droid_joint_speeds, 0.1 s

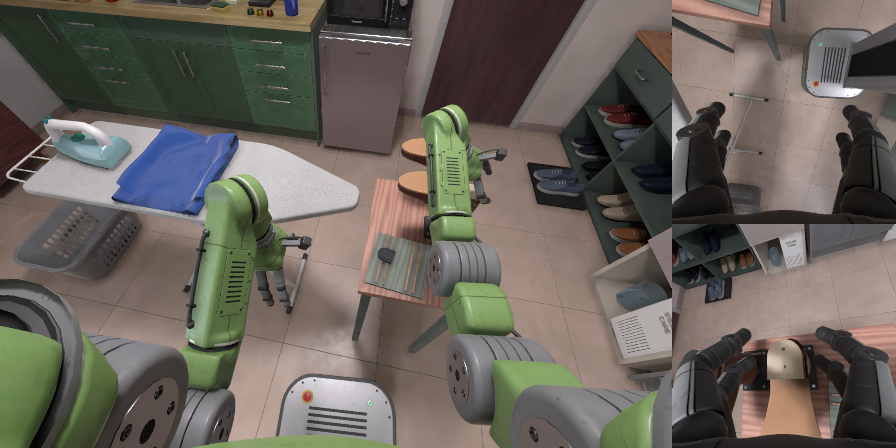R joints -2 27 38 43 3 -126 -131, 649 -337 242, 9 -64 -76, -96 15 -23, 72, tips 18 -44 146, 18 44 146, -18 44 146, -18 -44 146. L joints -3 -59 96 81 120 158 119, 362 151 226, 3 -13 -99, -100 -2 -2, 126, tips 18 74 147, 18 -74 147, -18 -74 147, -18 74 147. Torso joints 734. Base. Camera 105 7 809, 56 5 -83, 9 -100 0

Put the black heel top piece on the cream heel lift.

[-0.05, -0.84, 0.54, 0.70, 0.35, 0.00, 0.87, 0.43, 0.000, 0.000, 0.000, 0.000, 0.000, 0.000, 0.000, 0.000, 0.000, 0.000, 0.000, 0.000, 0.00, 0.02, 0.00, -0.02, 0.00, 0.00, 0.00, 0.00, 0.000, 0.000, 0.000, 0.000, 0.000, 0.000, 0.000, 0.000, 0.000, 0.000, 0.000, 0.000, 0.000, 0.000, 0.000, 0.00]
